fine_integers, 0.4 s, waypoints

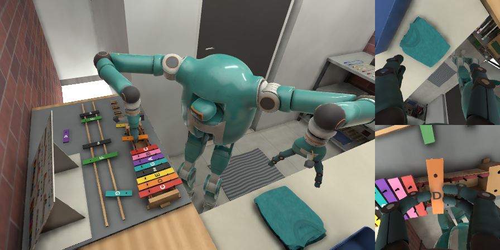R 357 -251 919, 1 1 -100, -73 -68 -1, 19, tips 0 -19 130, 12 16 130, -12 16 131. L 339 402 1080, 0 0 -100, 0 -100 0, 126, tips 0 75 145, 12 -74 147, -12 -74 147. Base. Camera 929 256 1646, -70 -31 -65, -46 89 8
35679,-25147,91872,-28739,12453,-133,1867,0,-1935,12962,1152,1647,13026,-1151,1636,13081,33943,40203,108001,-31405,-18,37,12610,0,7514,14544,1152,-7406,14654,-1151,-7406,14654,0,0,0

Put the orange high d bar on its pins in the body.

35555,-21433,91333,-29641,10171,-155,401,0,-1062,12465,1151,1071,12820,-1151,933,12750,33950,40215,108028,-31411,-19,44,12610,0,7515,14544,1151,-7410,14652,-1152,-7410,14652,-3,-2,0
